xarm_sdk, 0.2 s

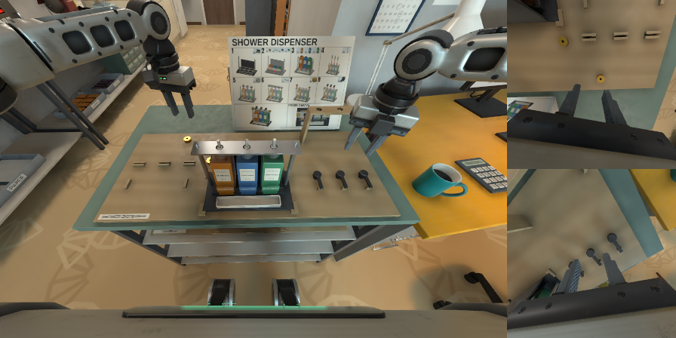R 430 -274 122, 0 0 -100, -39 -92 0, 42. L 561 212 141, -1 0 -100, 24 97 0, 41. Base. Head 0 52. Camera 115 0 434, 62 0 -79, 0 -100 0
right.set_servo_cartesian([430.1, -273.9, 121.6, -179.7, 0.1, -23.1])
right.set_gripper_position(321)
left.set_servo_cartesian([560.8, 212.1, 140.5, -179.9, -0.4, 166.1])
left.set_gripper_position(315)
base.move(0.0, 0.0, 0.0)
head.move(0.1, 52.0)

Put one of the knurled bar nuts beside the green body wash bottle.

right.set_servo_cartesian([430.1, -273.7, 121.6, -179.8, 0.1, -23.2])
left.set_servo_cartesian([571.8, 231.2, 84.5, -179.9, -0.4, 166.1])
head.move(0.2, 52.0)
